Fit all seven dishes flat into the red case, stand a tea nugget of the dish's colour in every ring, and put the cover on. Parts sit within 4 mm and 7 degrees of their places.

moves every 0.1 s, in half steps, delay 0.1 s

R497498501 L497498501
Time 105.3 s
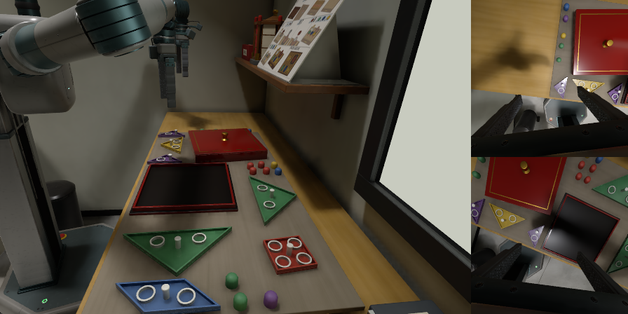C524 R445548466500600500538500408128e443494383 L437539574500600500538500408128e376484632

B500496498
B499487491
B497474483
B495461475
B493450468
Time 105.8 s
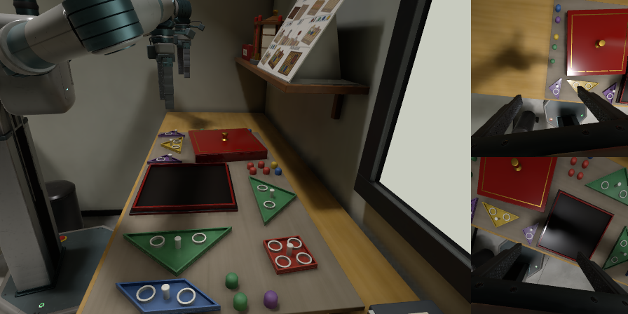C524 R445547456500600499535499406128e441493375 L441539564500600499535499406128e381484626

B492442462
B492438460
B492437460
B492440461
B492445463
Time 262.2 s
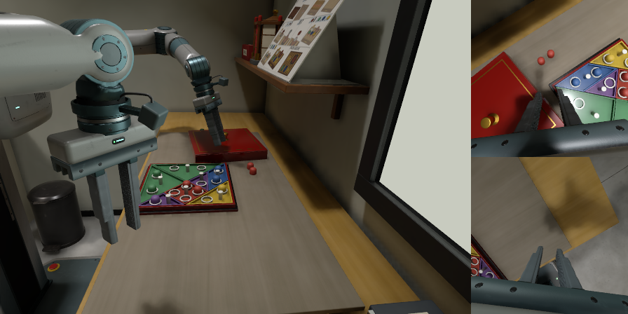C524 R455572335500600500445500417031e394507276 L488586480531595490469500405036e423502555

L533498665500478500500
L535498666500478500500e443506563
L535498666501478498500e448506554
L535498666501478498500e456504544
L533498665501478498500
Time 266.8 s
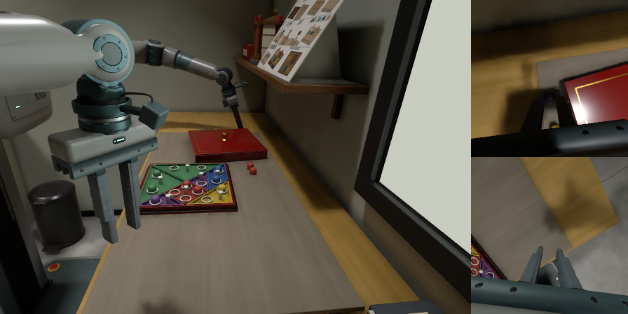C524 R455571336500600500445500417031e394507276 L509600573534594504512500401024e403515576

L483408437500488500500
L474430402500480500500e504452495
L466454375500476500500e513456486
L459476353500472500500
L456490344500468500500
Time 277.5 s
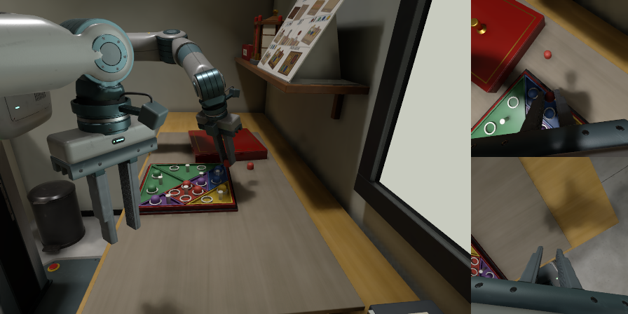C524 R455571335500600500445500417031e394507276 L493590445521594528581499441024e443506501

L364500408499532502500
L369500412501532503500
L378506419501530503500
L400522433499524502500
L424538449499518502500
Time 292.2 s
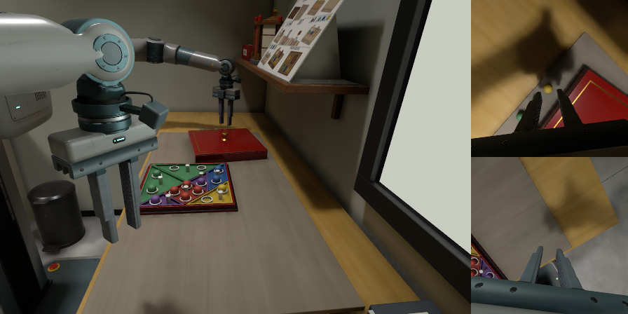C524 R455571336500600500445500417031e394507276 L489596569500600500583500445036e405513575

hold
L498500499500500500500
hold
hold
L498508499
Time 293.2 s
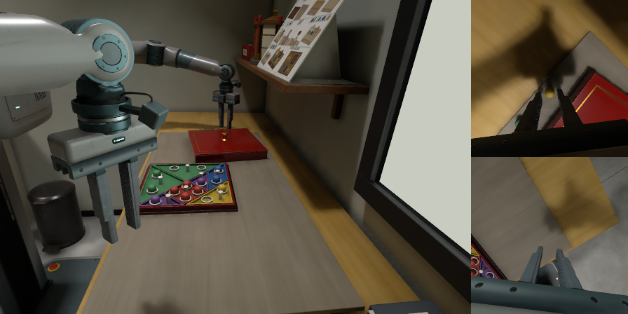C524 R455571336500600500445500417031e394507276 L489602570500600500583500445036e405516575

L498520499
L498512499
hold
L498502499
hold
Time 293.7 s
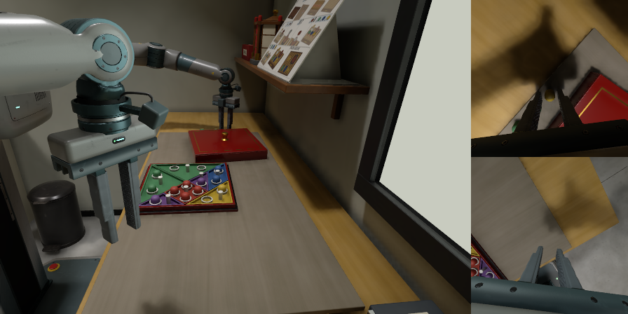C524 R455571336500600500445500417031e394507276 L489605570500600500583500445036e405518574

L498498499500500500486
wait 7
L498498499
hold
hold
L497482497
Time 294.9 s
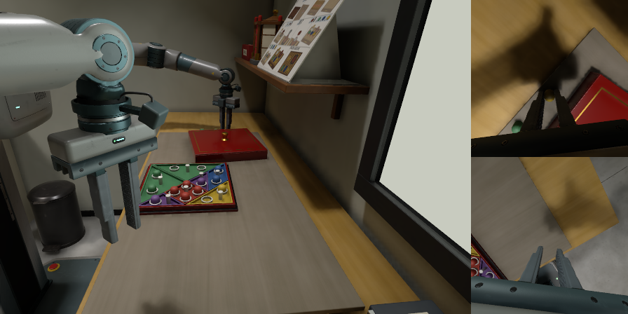C524 R455571336500600500445500417031e394507276 L489605570500600500583500445024e406518574

L496462492
L496434475500498500500
L495412452
L493396413500496500500
L490392380
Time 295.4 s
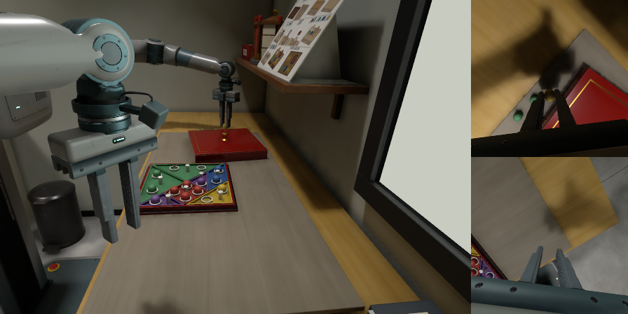C524 R455571336500600500445500417031e394507276 L489596565500600500584500446024e405515575

L489390351500496500500e525444477
L488396336500496500500e535444465
L489416327499494502500e546450452
L487442325499494502500
L488466323499494502500
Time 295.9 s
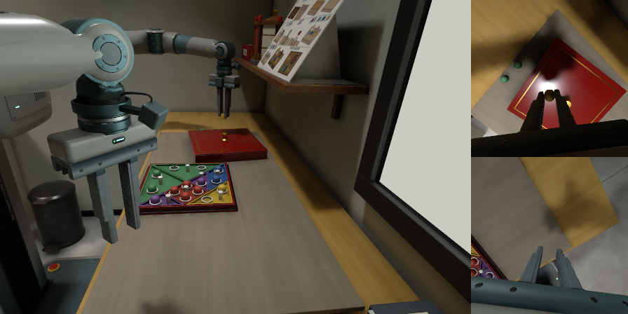C524 R455571335500600500445500417031e394507276 L488576536501600501586500448024e409504571

L486484322
L486492322498494499500
L486498324498494499500
L486498324498494499500e569490403
L488498323
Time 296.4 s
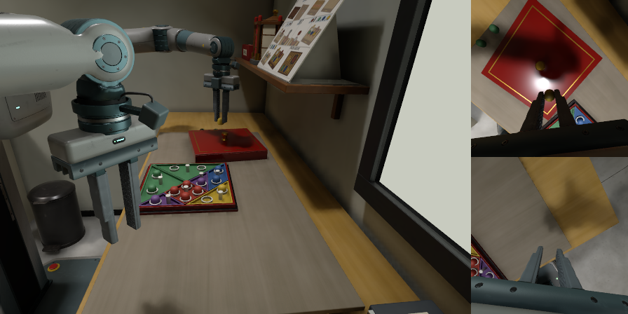C524 R455571335500600500445500417031e394508276 L486573500500600501588500452024e420500558

L488498323500496500500
L488500323498494499500
L487502325498494499500
L487508325498494499500
L486528324498494499500
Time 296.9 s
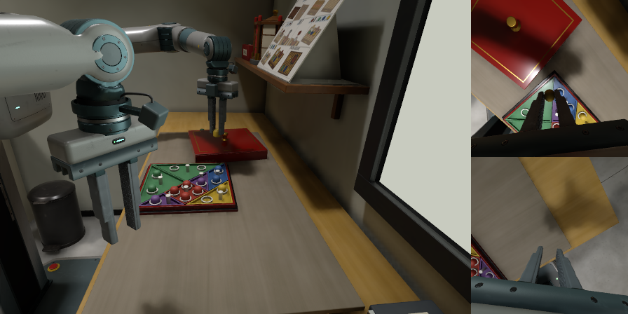C524 R455572335500600500445500417031e394507276 L484574465500600501589500455024e433499536

L486552322e544528352
L486574322499496497500e538544344
L489586327501496498500
L489592338499494497500
L489592357
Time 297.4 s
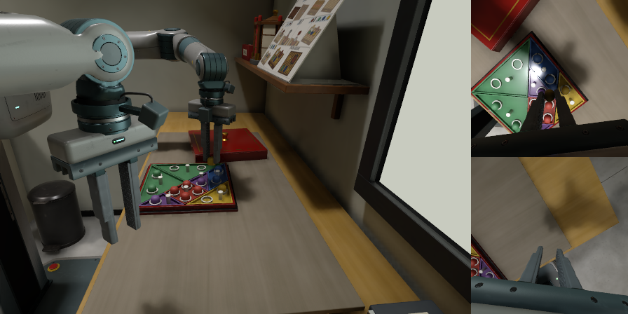C524 R455571335500600500445500417031e395507276 L483586430500600501591500458024e442504507

L491578389499496497500
L492558423
L495534458
hold
L499504496
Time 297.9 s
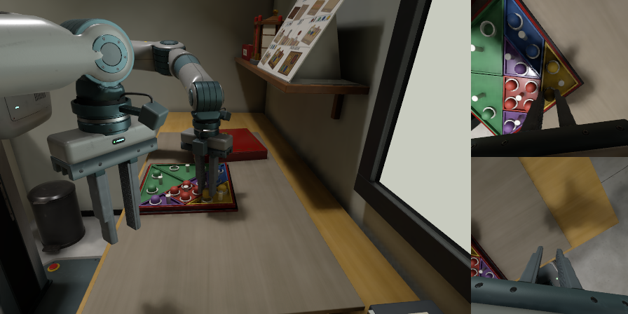C524 R455572335500600500445500417031e395507276 L481599411500600501592500460024e443515486

hold
hold
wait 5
L497498503
L496498505499500502500
L496500505
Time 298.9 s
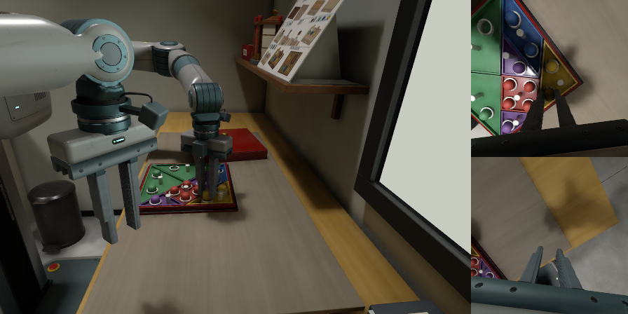C524 R455571335500600500445500417031e395507276 L482599410501600501592499460024e443515485

hold
L497504503
L497506503
L497508503
L497508501
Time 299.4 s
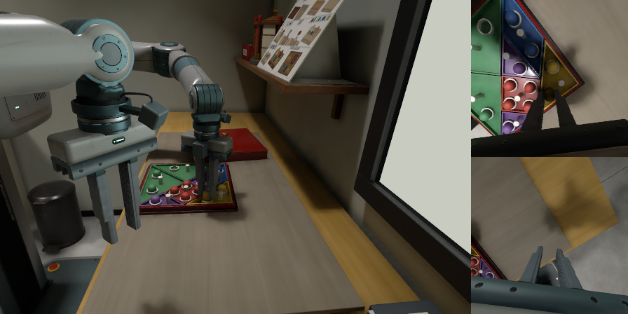C524 R455571335500600500445500417031e395507276 L481600411500600500592500460024e443516485

L497508501
L497508501
L497506501
hold
L497500501
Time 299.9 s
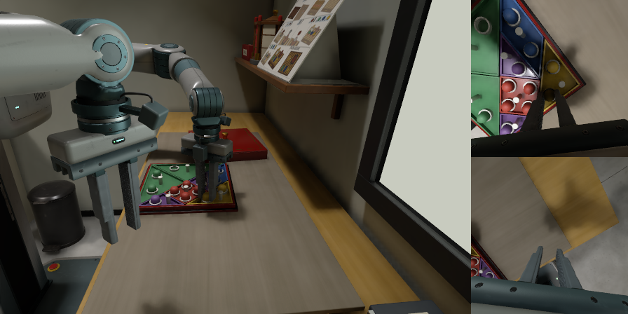C524 R455571335500600500445500417031e395507276 L481602411500600501592500460024e443517485

hold
hold
L497498501498500499507
hold
hold
hold
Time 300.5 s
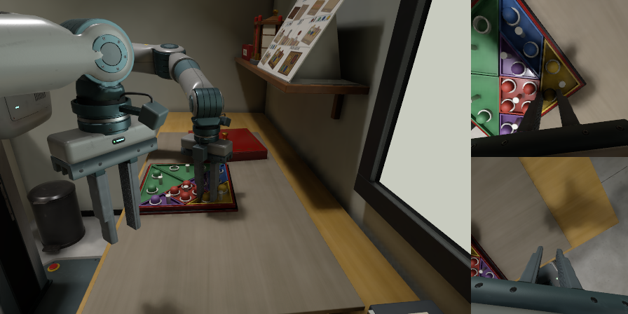C524 R455571335500600500445500417031e395507276 L481602411500600500592500460031e443517485

L499490502
L499476502
L498454506
L497432514
L496424537500500500505
L497428566
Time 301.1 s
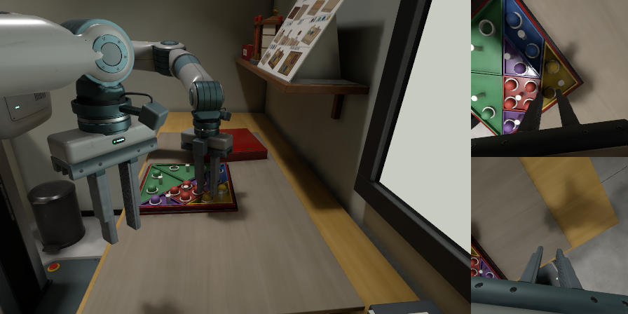C524 R455572335500600500445500417031e395507276 L481597411500600500592500460031e443514487

L496446600
L496468632
L495486652
L495494665
L494496669e469488642
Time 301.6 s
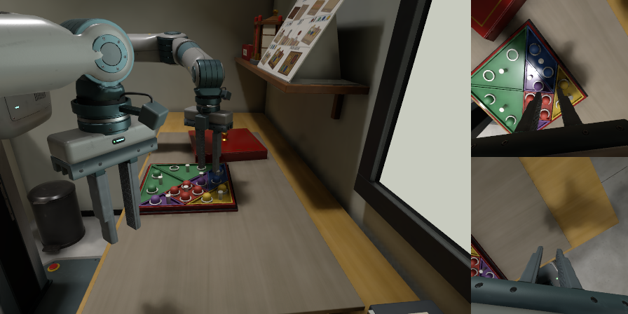C524 R455571335500600500445500417031e395507276 L481587430501600499592499460036e442507506

Re502500501 L493498671502500501500
L493498671
L494496669
L493498671
L493498671
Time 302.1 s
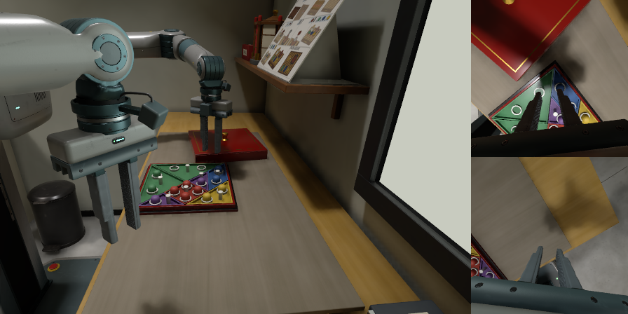C524 R455571335500600500445500417031e394507276 L480587464501600500592499460036e435505535

L493498671
L494498669
L494498669
L495500671
L495500671e428502583
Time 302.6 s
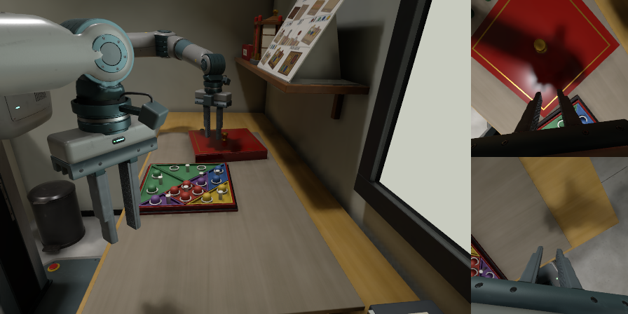C524 R455571335500600500445500417031e394507276 L479587497501600500592499460036e421506558

L495498671
L495498671
L493498671
L493502671
L494504669
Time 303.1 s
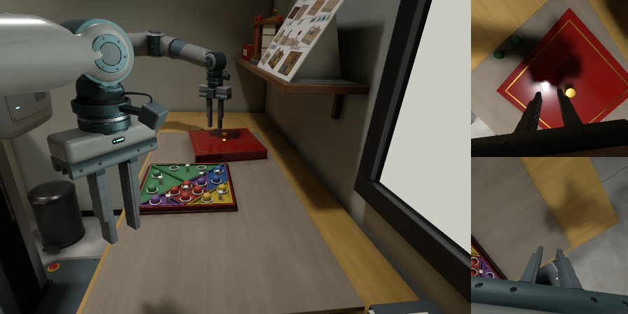C524 R455571335500600500445500417031e394507276 L479587531501600500592499460036e406507574

L494518663e449512538
L496536651e466518526
L496548625
L496548592
L497536558
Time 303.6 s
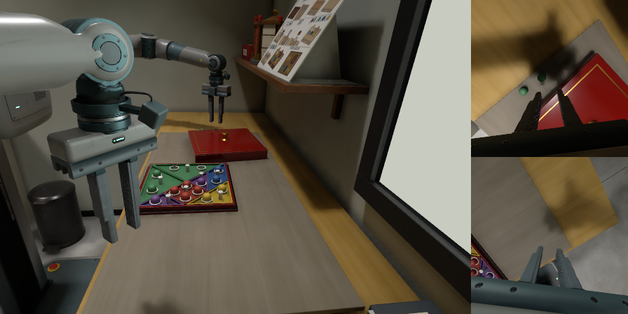C524 R455571336500600500445500417031e394507276 L478592562500600500592500460036e396510582

L498520531
hold
hold
L497498501
hold
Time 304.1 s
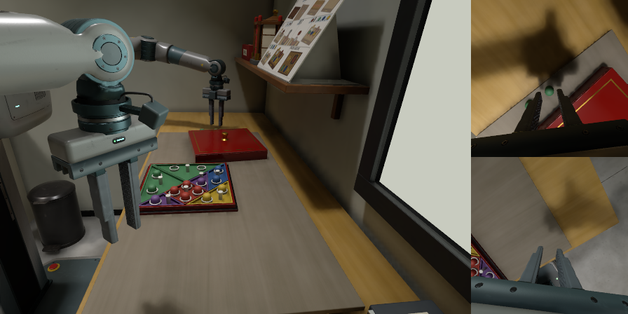C524 R455571336500600500445500417031e394507276 L478597569500600500592500460036e395512583

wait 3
L499498497
hold
hold
L497508497
L497520497498498499500
L496532499
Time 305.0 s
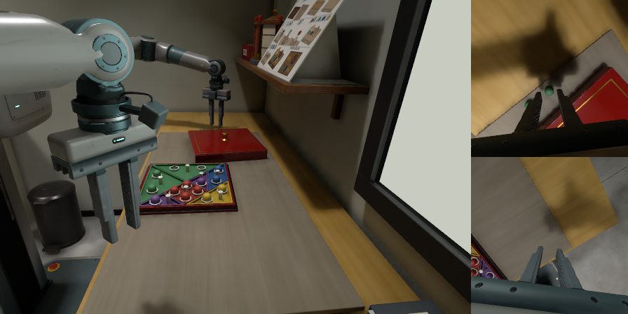C524 R455571336500600500445500417031e394507276 L478597569500600501592500460036e395512583

L498538499
L496538499
L498532499500500500500
L498522499
hold
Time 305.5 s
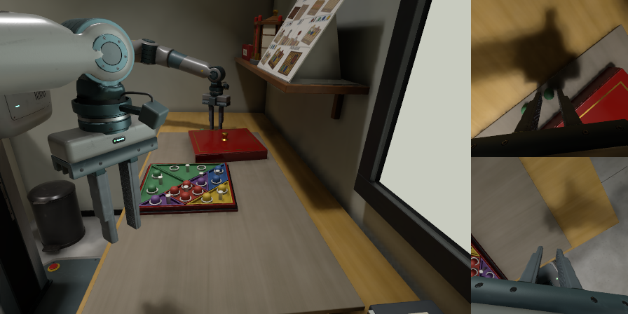C524 R455571336500600500445500417031e394507276 L477604569500600500592499461036e395515582

L498504499
hold
L498500499500500500486
hold
hold
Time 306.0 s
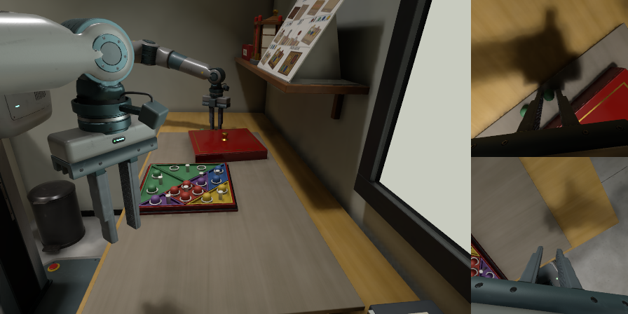C524 R455571336500600500445500417031e394507276 L477606569500600500592500461024e395516582

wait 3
L496482499
L496464492
L497436472
L495416441
L493402403e516454489
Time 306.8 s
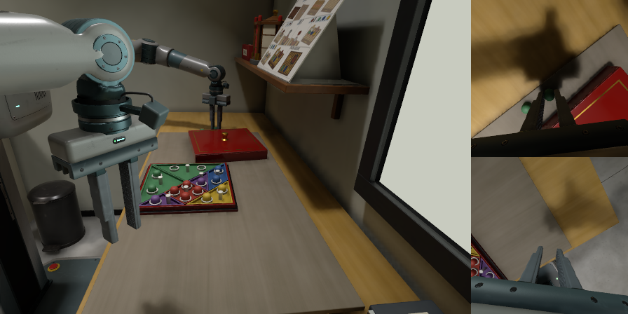C524 R455571336500600500445500417031e394507276 L477601568500600500592500461024e395514582

L490398368e528450480
L488410342e540452469
L487430327e552462458
L485458320e564476448
L486478318e571486440
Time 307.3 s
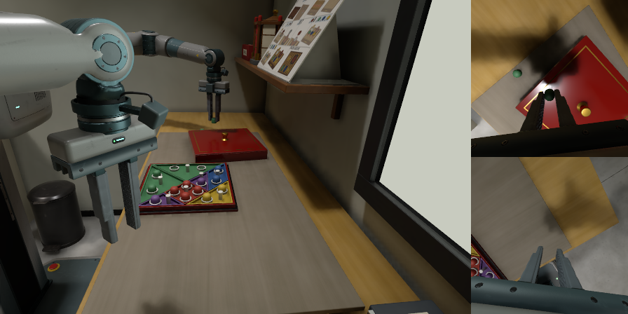C524 R455571336500600500445500417031e394507276 L476584542501600500592499461024e399505579

L486492318e579488428
L486498316500502500500
L486502316
L486510316
L486532318498500499500
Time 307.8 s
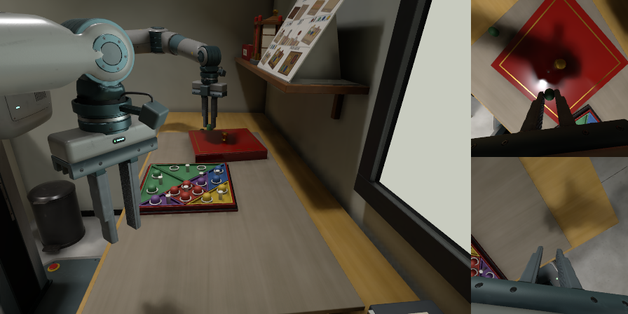C524 R455571336500600500445500417031e394507276 L474581506501600501592500460024e414502565

L485554320e584526383
L487572331
L487580350
L490572385
L491556419
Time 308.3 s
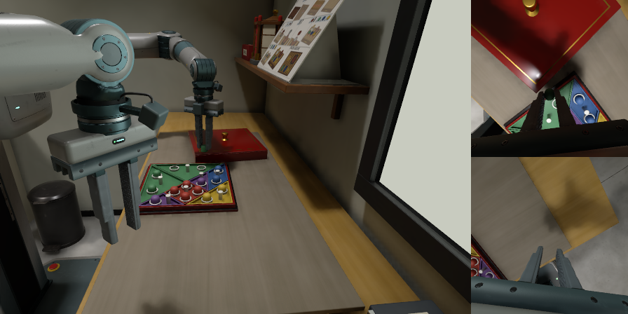C524 R455572335500600500445500417031e394507276 L473592471500600501592500460024e431507543

L494532456
L494516479
hold
L498500499
hold
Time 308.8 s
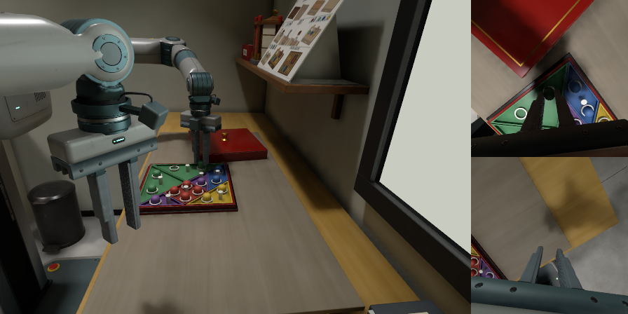C524 R455571335500600500445500417031e394507276 L472599460501600500592500460024e435512535

hold
hold
hold
L499498504
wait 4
L497500503
L498500506
L496502505
L496502505
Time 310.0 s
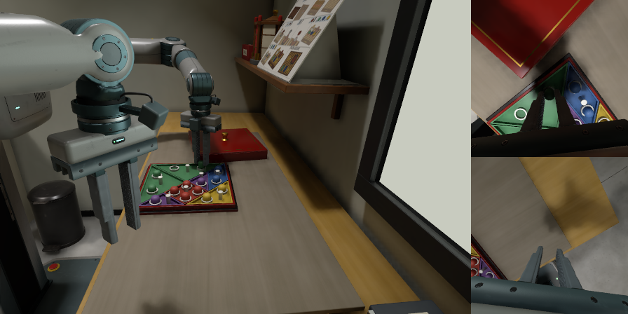C524 R455571335500600500445500417031e394507276 L472599461501600500592499460024e435512535

L497504503
L497506501
L497510501
L499512502
L499512504
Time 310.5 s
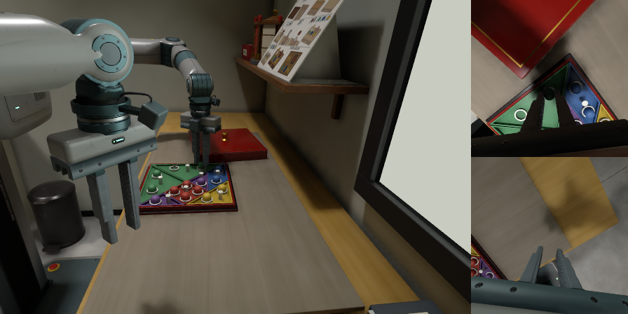C524 R455571335500600500445500417031e394507276 L472600461501600500592499460024e435513535

L499508502
hold
hold
L497498501
hold
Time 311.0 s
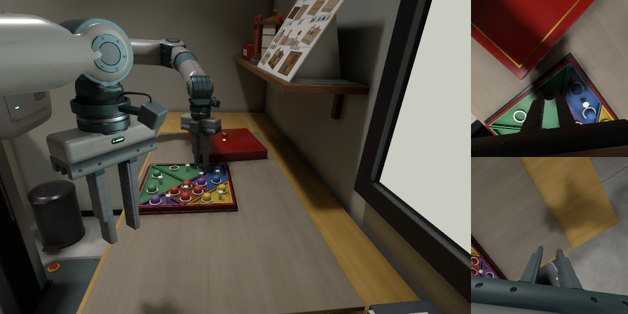C524 R455571335500600500445500417031e394507276 L472601461501600500592499460024e435514535

hold
hold
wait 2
L497494503
L499488504
L499484502
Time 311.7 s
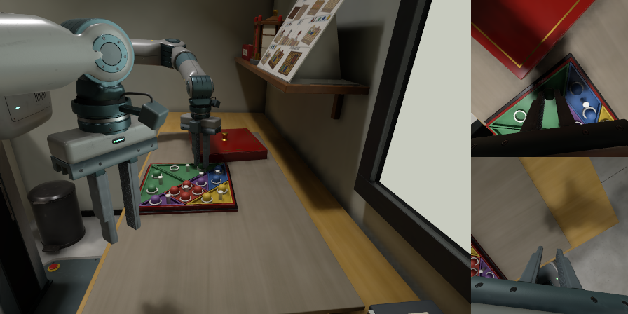C524 R455571335500600500445500417031e394507276 L472601461501600500592499460024e435513535

L499484502
hold
hold
hold
hold
L497486501
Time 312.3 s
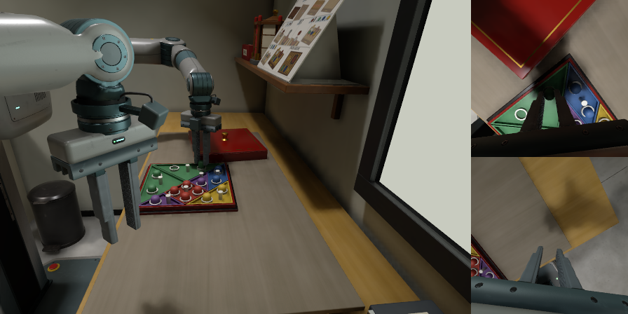C524 R455571335500600500445500417031e394507276 L472599461501600500592499460024e434512536

L497474501
L497462501
L497456503
L491466508
L484478516
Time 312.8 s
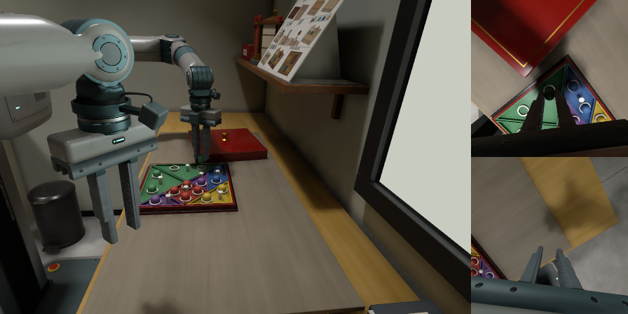C524 R455571335500600500445500417031e394507276 L472594461501600500592499460024e434510536

L464490537
L444496559
L420504587
L404514603
L400534608499500502500e429514609
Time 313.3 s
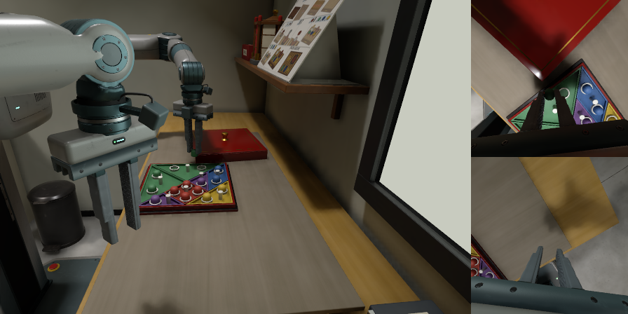C524 R455572335500600500445500417031e394507276 L463592471501600500592499460024e430508545

L405550601
L425554578
L445546555
L468530531
hold
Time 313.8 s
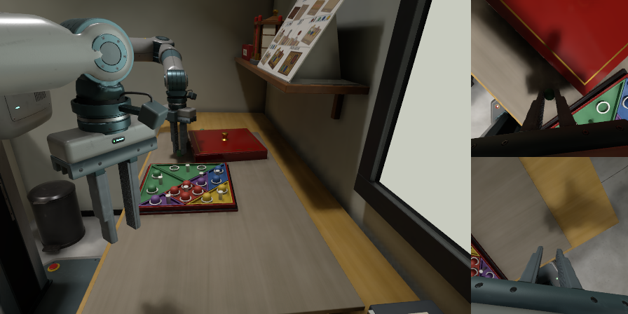C524 R455571335500600500445500417031e394507276 L447601487501600499592499460024e417512563

hold
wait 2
L497500501
L496502501
L496508499
L496510499
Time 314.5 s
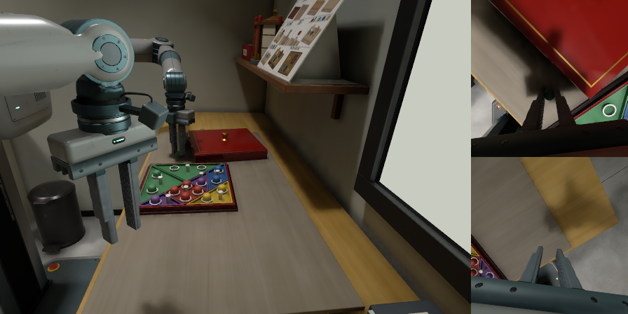C524 R455571335500600500445500417031e394507276 L446603488500600500592500460024e415513565

L497512501
L497512501
L497512501
L497498501
hold
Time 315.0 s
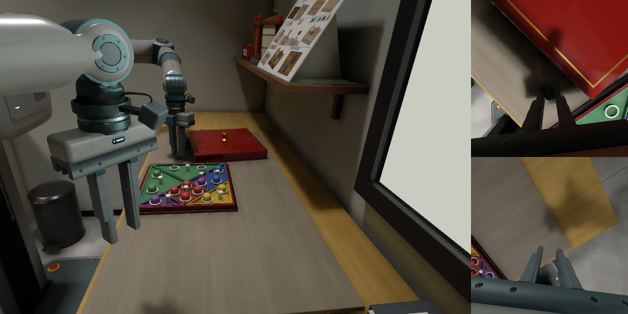C524 R455571335500600500445500417031e394507276 L446605488500600500592500460024e416515565

hold
hold
hold
hold
L499498502500500500516
hold
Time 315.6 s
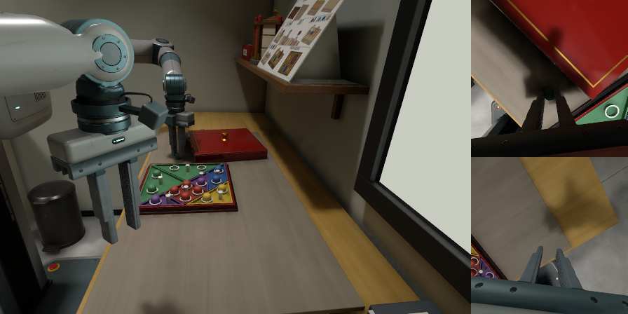C524 R455571335500600500445500417031e394507276 L446605488500600500592500460024e416515565

hold
hold
hold
L497490501
L497478501501500498496
L497460501
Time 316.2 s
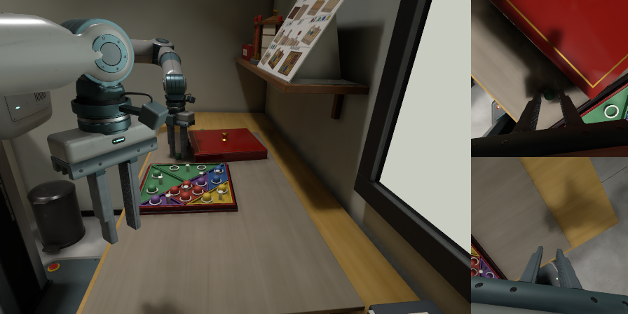C524 R455571335500600500445500417031e394507276 L446604488500600500592500460040e416514565

L497448501
L497452501500500500500
L497466501
L497486501
L497498501
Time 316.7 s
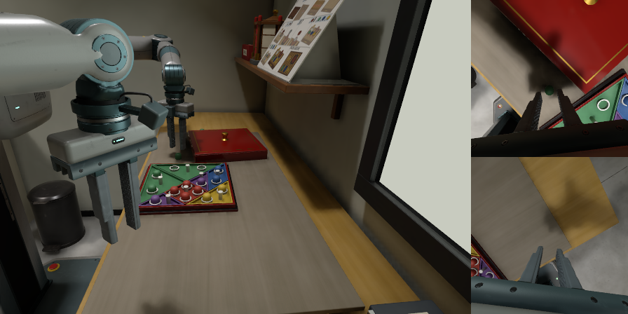C524 R455571335500600500445500417031e394507276 L446596488501600500592500460036e415510565

hold
hold
hold
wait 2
L497510501
L499522502
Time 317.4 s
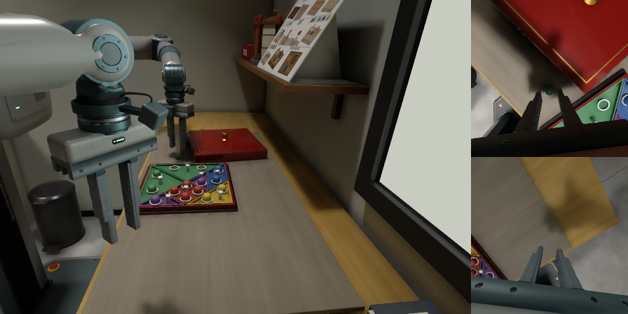C524 R455571335500600500445500417031e394507276 L446596488500600500592500460036e415510565

L499534502501498503500
L499540502
L497538501
L497532501
L497522501
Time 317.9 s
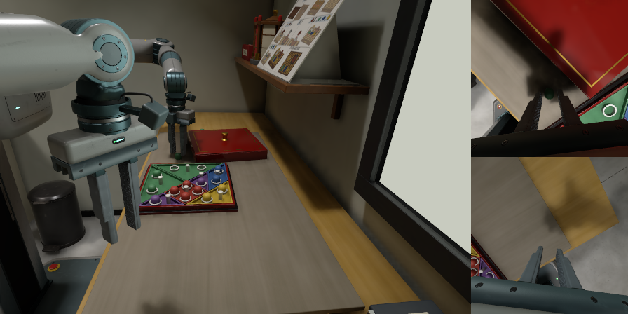C524 R455571335500600500445500417031e394507276 L446603488499600501592501461036e416514564

hold
L499506502
hold
L497500501
L497498501498500499486
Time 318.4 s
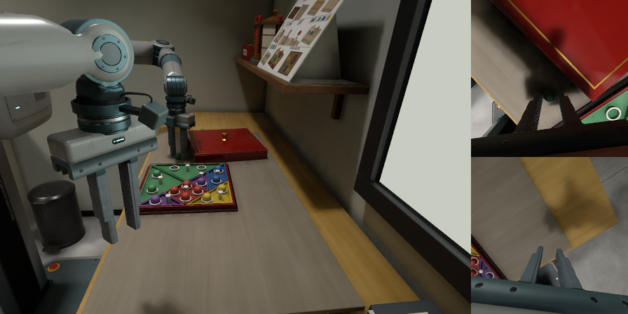C524 R455571335500600500445500417031e394507276 L446606488499600501592501461036e416516564

hold
hold
hold
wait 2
L499484497e506484494
L499468491e510474491
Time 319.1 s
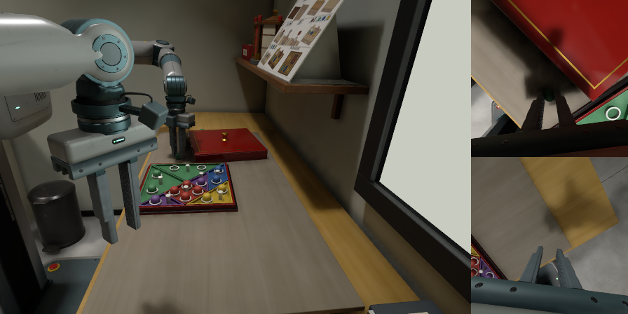C524 R455571335500600500445500417031e394507276 L446606488499600500592501461024e416516564

L499444470e520468477
L501430446e533460458
L505436415
L507452391
L507484380
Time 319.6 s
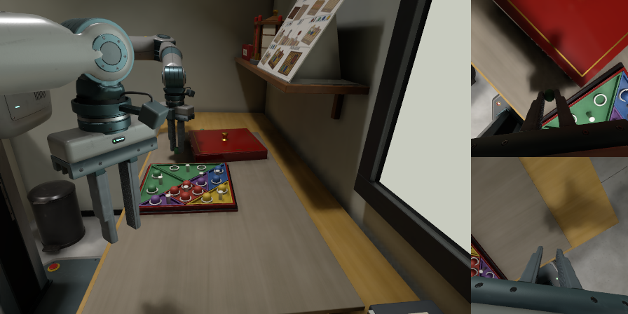C524 R455571336500600500445500417031e394507276 L447596481500600500592500461024e420510559

L506512384500502500500
L505530411
L502534437
L499524466
hold
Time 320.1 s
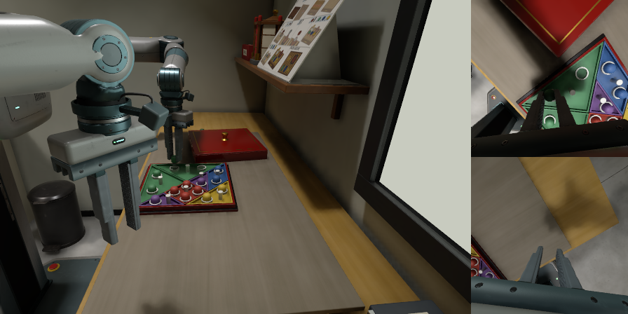C524 R455572335500600500445500417031e395507276 L448597461499600501592501460024e432512542

hold
hold
hold
hold
L500502500
L498504499
